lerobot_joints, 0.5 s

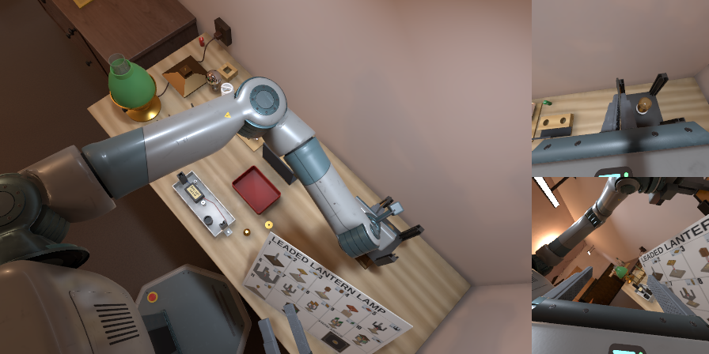R joints -15 17 3 121 -74 76 -15, 366 -85 1093, 13 99 4, 51 -3 -86, 128. L joints 82 11 -108 88 -139 78 107, 743 25 1040, 62 16 -77, 26 -97 0, 4. Torso joints 912. Base. Camera 334 -27 1927, 19 29 -94, 89 -46 3
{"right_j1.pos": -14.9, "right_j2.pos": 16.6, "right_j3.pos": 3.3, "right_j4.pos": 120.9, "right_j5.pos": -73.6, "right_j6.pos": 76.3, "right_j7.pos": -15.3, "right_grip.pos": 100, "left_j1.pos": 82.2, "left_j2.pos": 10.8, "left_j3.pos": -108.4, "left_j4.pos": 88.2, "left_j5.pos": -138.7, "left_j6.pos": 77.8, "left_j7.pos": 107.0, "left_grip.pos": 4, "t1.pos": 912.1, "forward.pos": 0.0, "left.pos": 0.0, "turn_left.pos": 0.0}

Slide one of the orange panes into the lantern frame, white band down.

{"right_j1.pos": -14.9, "right_j2.pos": 16.6, "right_j3.pos": 3.3, "right_j4.pos": 120.9, "right_j5.pos": -73.6, "right_j6.pos": 76.3, "right_j7.pos": -15.3, "right_grip.pos": 100, "left_j1.pos": 78.9, "left_j2.pos": 9.8, "left_j3.pos": -109.4, "left_j4.pos": 84.9, "left_j5.pos": -141.4, "left_j6.pos": 76.0, "left_j7.pos": 107.5, "left_grip.pos": 0, "t1.pos": 912.1, "forward.pos": -0.1, "left.pos": 0.2, "turn_left.pos": 0.0}
